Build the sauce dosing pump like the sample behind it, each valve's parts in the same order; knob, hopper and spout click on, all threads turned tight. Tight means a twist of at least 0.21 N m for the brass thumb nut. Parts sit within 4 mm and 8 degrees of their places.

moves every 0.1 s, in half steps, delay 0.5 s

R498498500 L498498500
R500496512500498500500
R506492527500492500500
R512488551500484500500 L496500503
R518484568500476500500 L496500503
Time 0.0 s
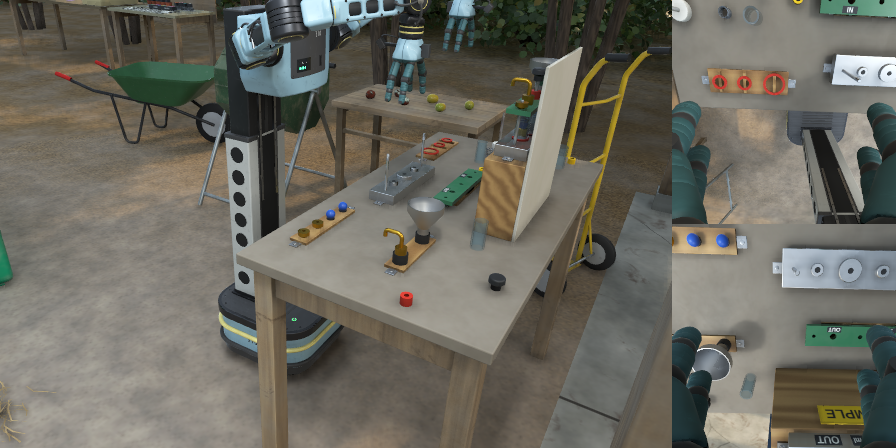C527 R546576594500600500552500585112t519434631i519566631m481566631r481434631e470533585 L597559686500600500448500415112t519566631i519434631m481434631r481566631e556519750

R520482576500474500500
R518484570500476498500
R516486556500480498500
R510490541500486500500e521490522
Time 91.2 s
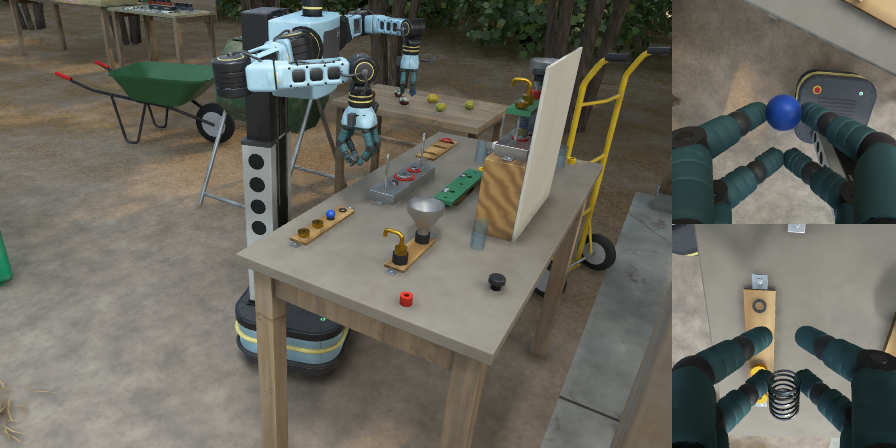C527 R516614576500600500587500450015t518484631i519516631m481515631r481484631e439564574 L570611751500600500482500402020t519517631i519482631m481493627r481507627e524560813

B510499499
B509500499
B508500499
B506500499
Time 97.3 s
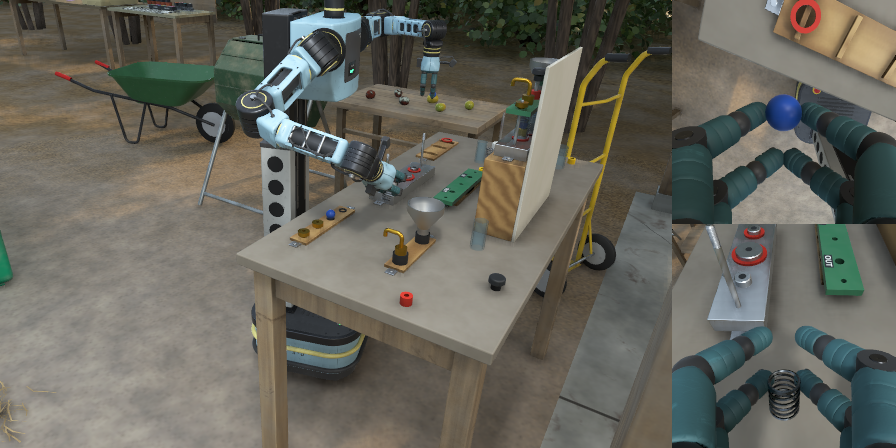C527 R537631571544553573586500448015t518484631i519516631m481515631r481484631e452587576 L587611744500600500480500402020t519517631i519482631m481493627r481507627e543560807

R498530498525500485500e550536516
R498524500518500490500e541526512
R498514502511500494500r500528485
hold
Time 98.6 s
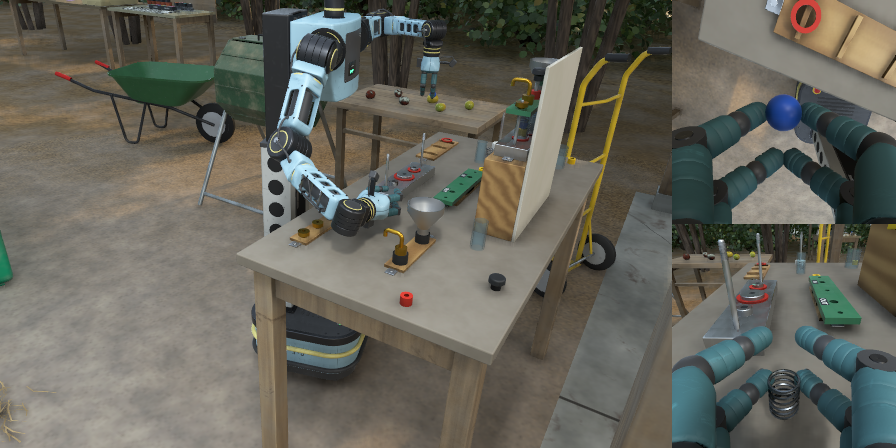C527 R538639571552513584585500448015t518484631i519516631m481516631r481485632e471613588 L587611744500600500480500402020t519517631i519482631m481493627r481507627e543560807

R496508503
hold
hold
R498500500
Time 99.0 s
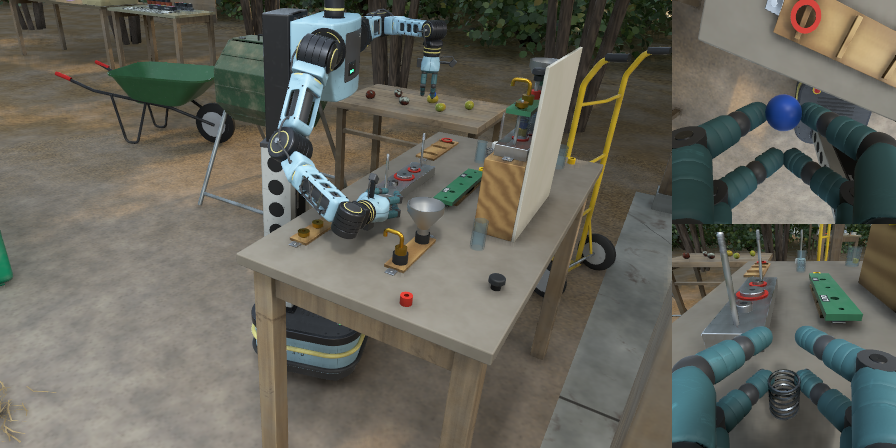C527 R537641572552513584585500448015t518484631i519516631m481516631r481485631e472613588 L587611744500600500480500402020t519517631i519482631m481493627r481507627e543560807

R498500500
Rr500527486
hold
hold
hold
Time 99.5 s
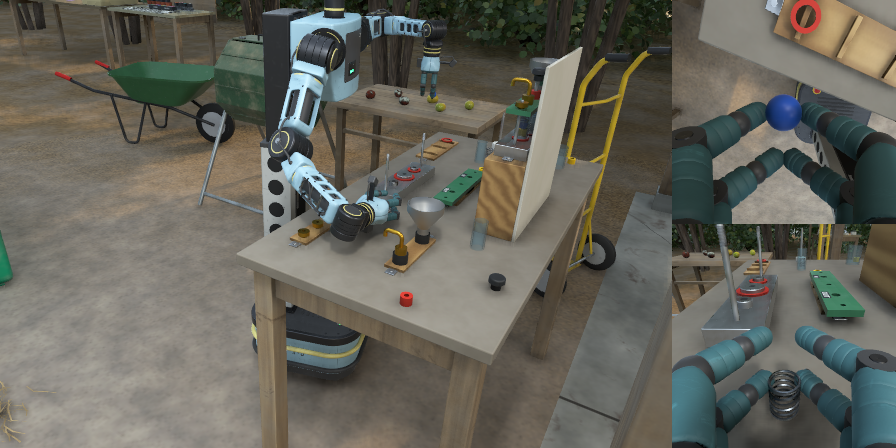C527 R537643572552513584585500448015t518484631i519516631m481515631r481485631e472613589 L587611744500600500480500402020t519517631i519482631m481493627r481507627e543560807

R498498500
hold
Rt500494500i500506500m500479488r500522488
Rt500491500i500509500m500483490r500518490
Rm500484490r500516490
Rm500485492r500514492
Rm500487493r500513493
R498498502m500488494r500511494
Rm500490495r500510495
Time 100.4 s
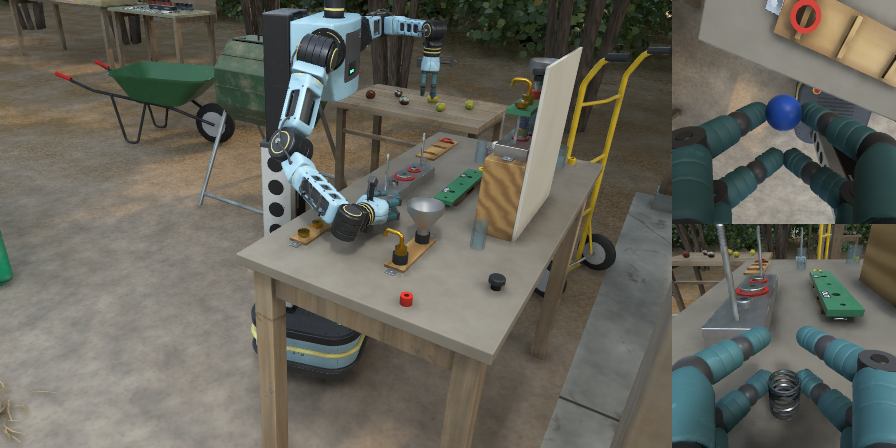C527 R537643572552513584585500448020t518482631i519518631m481516631r481485630e472613588 L587611744500600500480500402020t519517631i519482631m481493627r481507627e543560807

Rm500491496r500509496
R498498498m500493497r500507497
R493494493m500494498r500506498
R487490484m500495499r500504499
R480486473m500497500r500503500
R479484468500502500500m500498500r500502501
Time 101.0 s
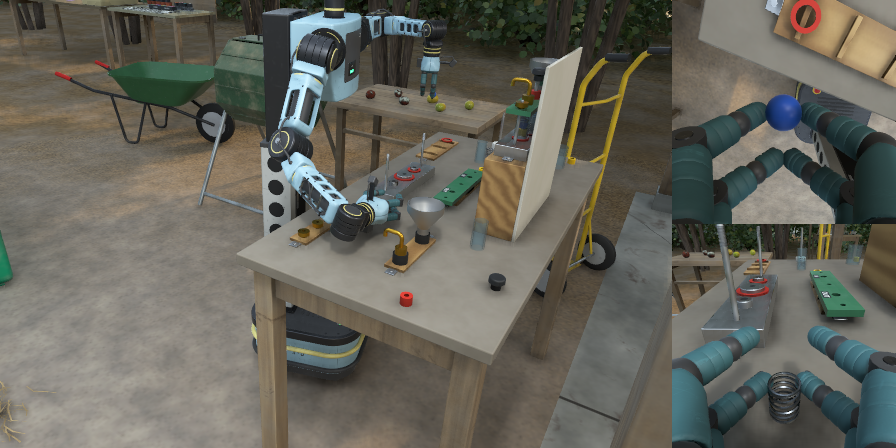C527 R537643572552513584585500448033t518475631i519524631m481516628r481484628e472613589 L587611744500600500480500402020t519517631i519482631m481493627r481507627e543560807

R484486473m500499500r500501501
Rm500500501r500499501
Rm500502501r500498501
Rm500503501r500497501
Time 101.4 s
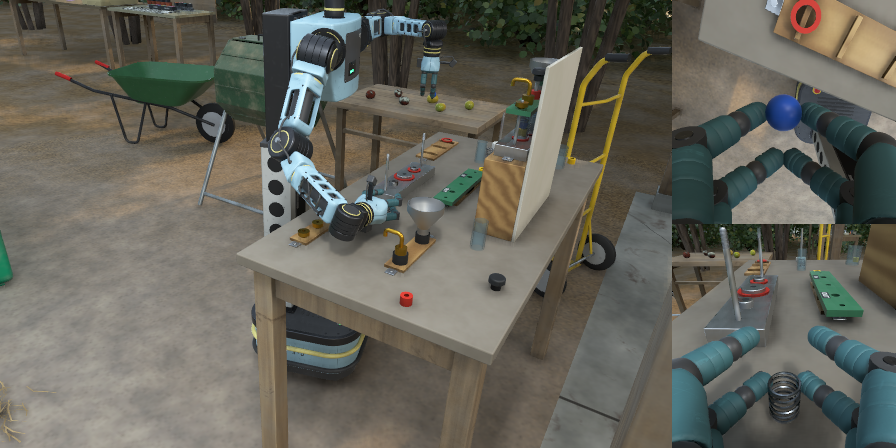C527 R536642570552513584585500448033t518475631i519524631m481517629r481483628e472613588 L587611744500600500480500402020t519517631i519482631m481493627r481507627e543560807

Rm500504501r500496501
Rm500505501r500495501
hold
Rr500497500
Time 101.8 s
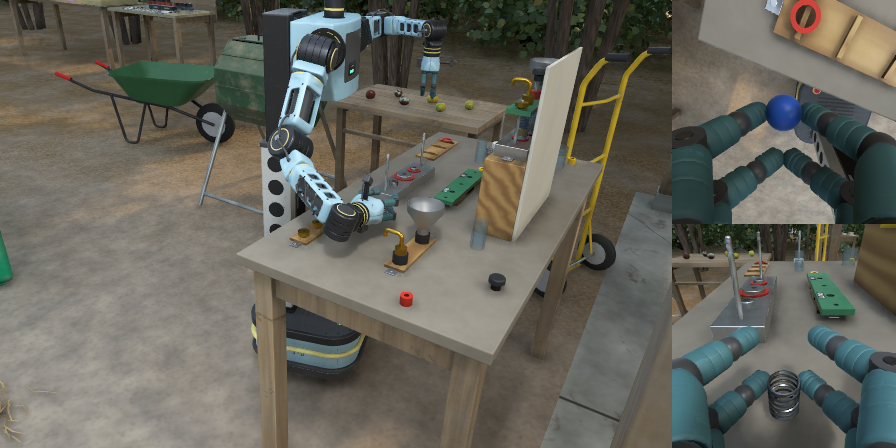C527 R534640566553513584585500447033t518475631i519524631m481518630r481482630e472611585 L587611744500600500480500402020t519517631i519482631m481493627r481507627e543560807

Rm500502500
hold
R496498499498500502500
R486498491490500512500e478484490
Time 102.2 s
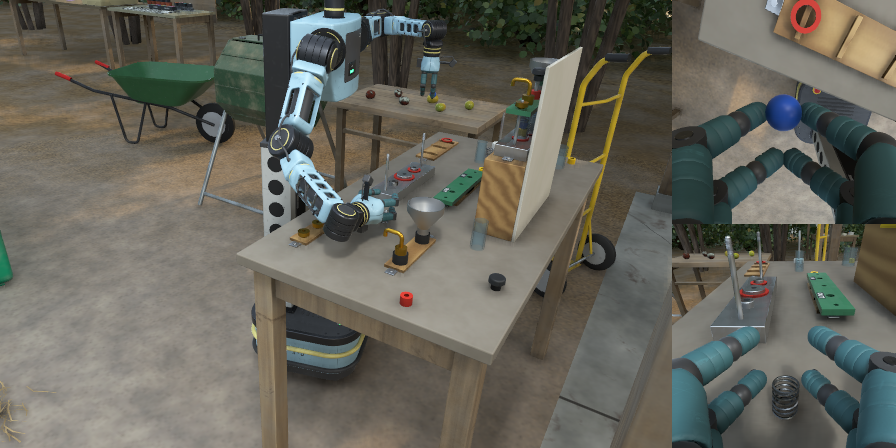C527 R534640566553514584585500447033t518475631i519524631m481522631r481478631e472611585 L587611744500600500480500402020t519517631i519482631m481493627r481507627e543560807

R474498481482502524500e458468482
R464496473472502534500e441448473
R461494467467504539500e436434468
R462490465462504545500e440426465
R466486464461504547500
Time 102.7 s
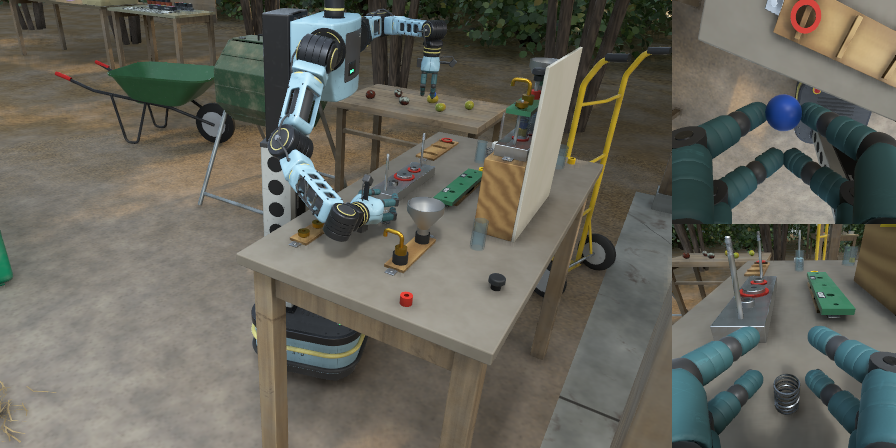C527 R534640566552514584585501447033t518475631i519524631m481524631r481476631e472611585 L587611744500600500480500402020t519517631i519482631m481493627r481507627e543560807

R468482464455502548500
R474480464452500547500
R481476469448500543500e472438481
R491474477447498542500e478438482
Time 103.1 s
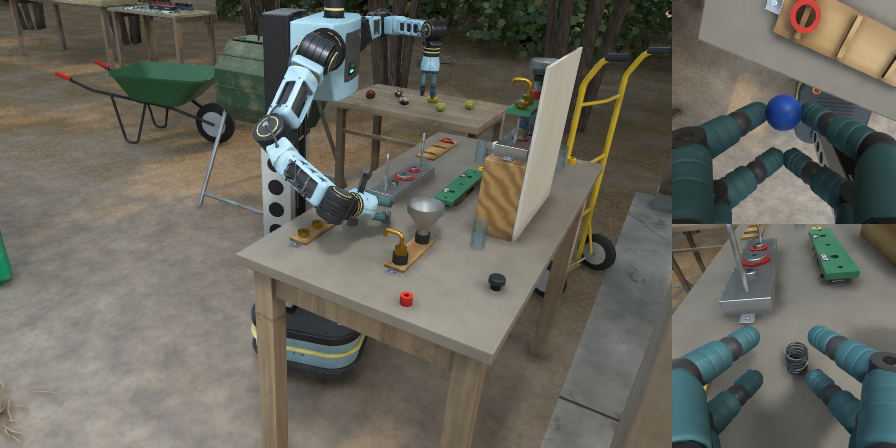C527 R527640560548539579583509445033t518475631i519524631m481524631r481476631e463603581 L587611744500600500480500402020t519517631i519482631m481493627r481507627e543560807

R501474487446494538500e486440480
R511474496448492533500e492442481
R522478508450488527500
R528482519453486520500
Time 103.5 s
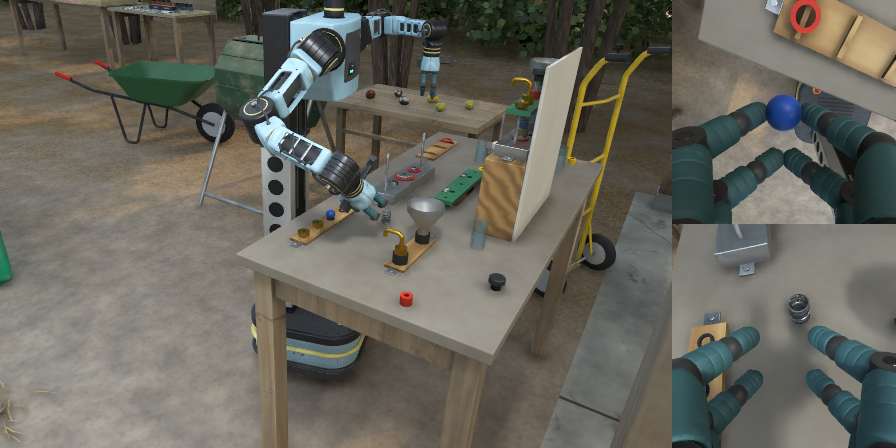C527 R522638553533570563578517440033t518475631i519524631m481524631r481476631e455591577 L587611744500600500480500402020t519517631i519482631m481493627r481507627e543560807

R533486530458484515500
R536490537463482510500
R536494546469480506500
R533498550474480501500e517470484
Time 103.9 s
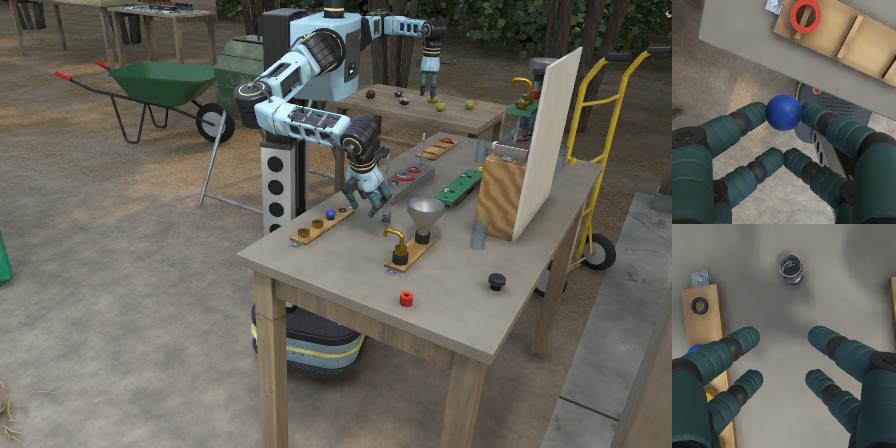C527 R522634550513592537576514437033t518475631i519524631m481524631r481476631e452581574 L587611744500600500480500402020t519517631i519482631m481493627r481507627e543560807

R529502553482482500500e516478487
R525502550487484499500e516484489
R513502534492488500500
hold
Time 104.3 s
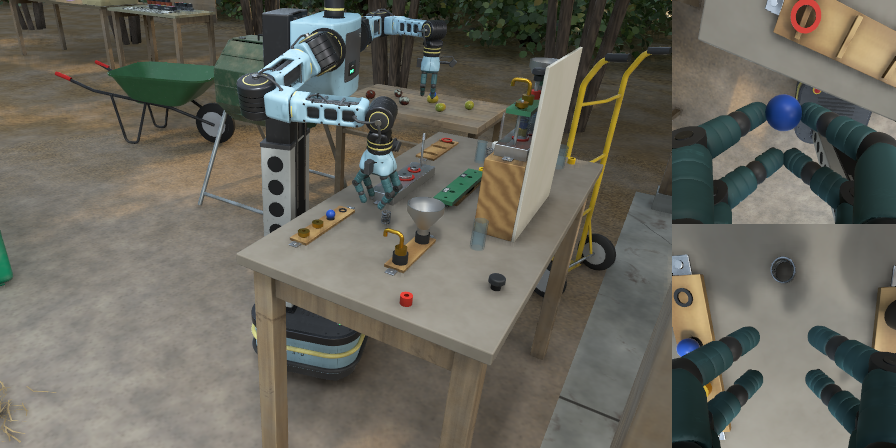C527 R528632555501599513582506443033t518475631i519524631m481524631r481476631e454575571 L587611744500600500480500402020t519517631i519482631m481493627r481507627e543560807

R499500504500498498500
hold
hold
R498520500
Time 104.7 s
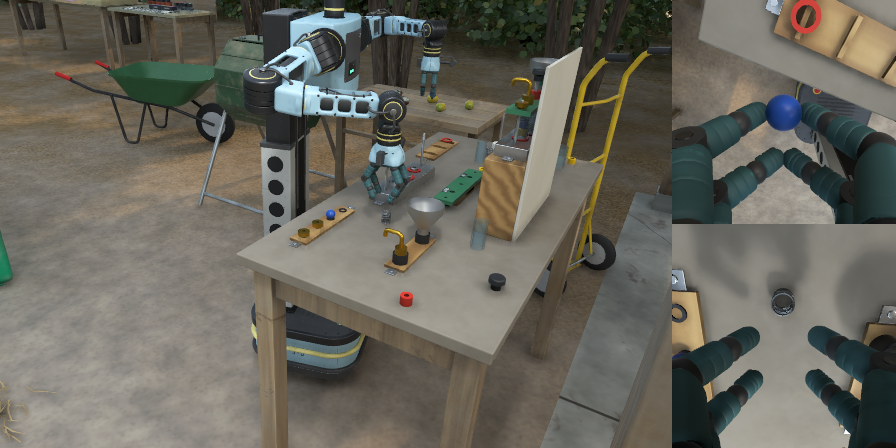C527 R533632563500600501587500451033t518475631i519524631m481524631r481476631e457571568 L587611744500600500480500402020t519517631i519482631m481493627r481507627e543560807

R500542500e512480491
R500562500e520474488
R500568500e527468484
R498560500e522474487
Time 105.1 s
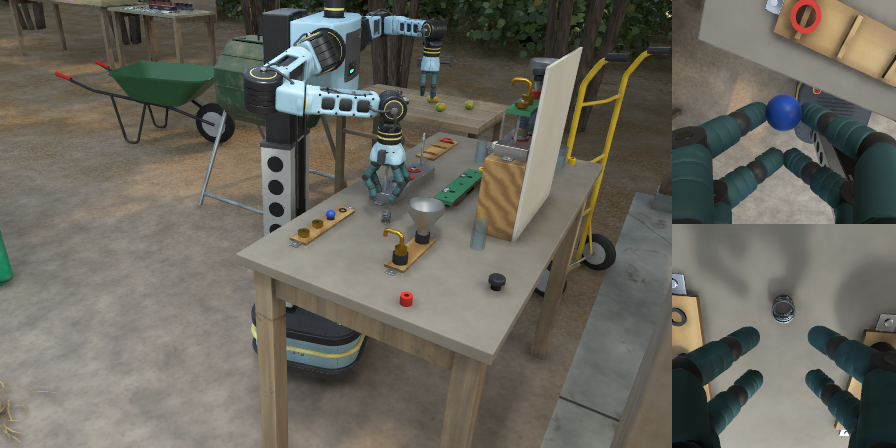C527 R534633564500600500588499453033t518475631i519524631m481524631r481476631e457571568 L587611744500600500480500402020t519517631i519482631m481493627r481507627e543560807

R498548502e516484490
R498528502
R498516500
hold
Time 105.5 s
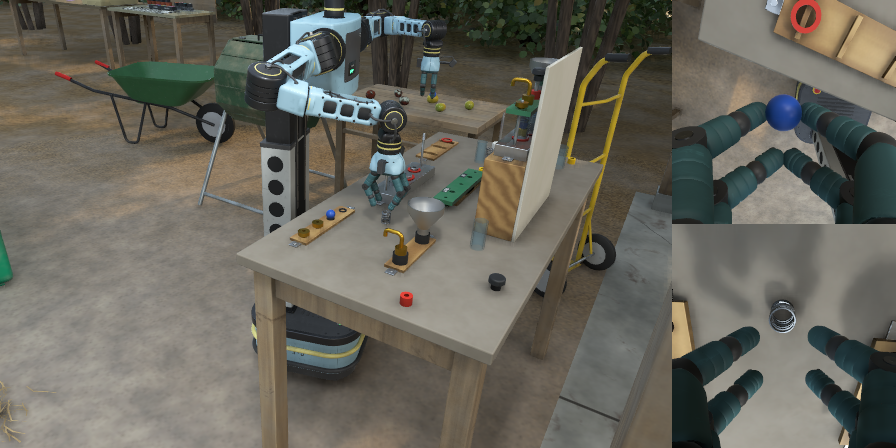C527 R534640564500600500588500453033t518475631i519524631m481524631r481476631e459568567 L587611744500600500480500402020t519517631i519482631m481493627r481507627e543560807

hold
R498500502
Rt500505500i500495500m500495500r500505500
hold
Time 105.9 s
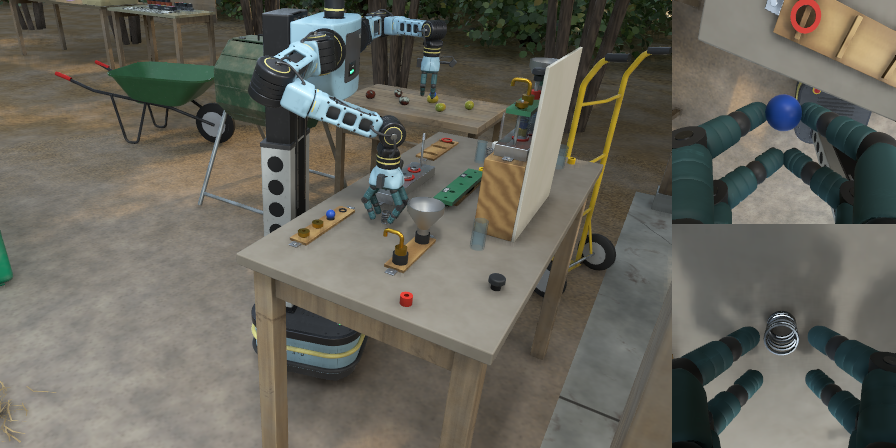C527 R534648564500600500588500453033t518475631i519524631m481524631r481476631e463565565 L587611744500600500480500402020t519517631i519482631m481493627r481507627e543560807

Rt500505500i500495500r500505500
Rt500505500i500495500m500496500r500505500
Rt500501500i500498500m500499500r500501500
Rt500504498i500493498m500494498r500506498
Rt500507497i500488496m500490497r500510497
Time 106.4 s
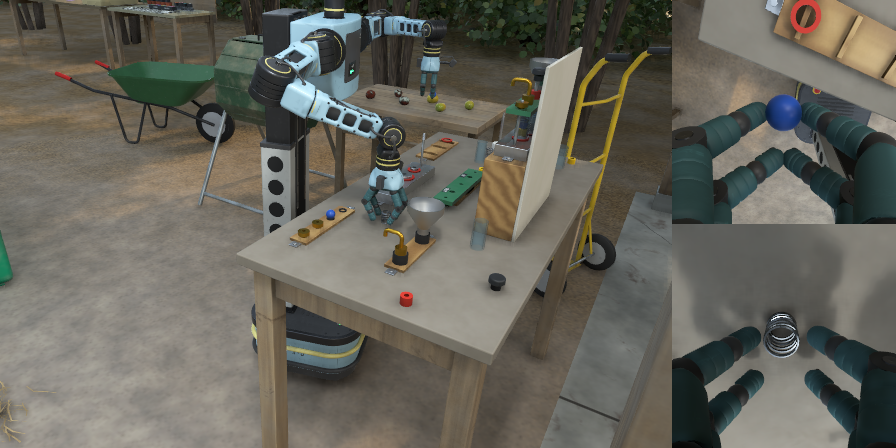C527 R534649564501600500588499453029t518478631i519523631m481523631r481477631e463565565 L587611744500600500480500402020t519517631i519482631m481493627r481507627e543560807

Rr500510496
Rt500508498i500488496m500492498
Ri500487496r500505499
Rm500497499
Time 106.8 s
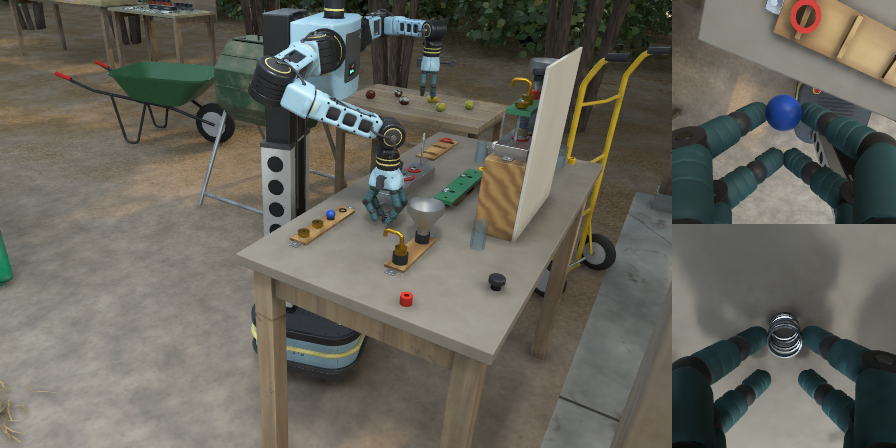C527 R534649564501600500588499453022t518481631i519520631m481519631r481482631e463565565 L587611744500600500480500402020t519517631i519482631m481493627r481507627e543560807

Ri500487495
Rt500508497m500498499r500501499
Rt500509497i500486495r500501499
R498496500
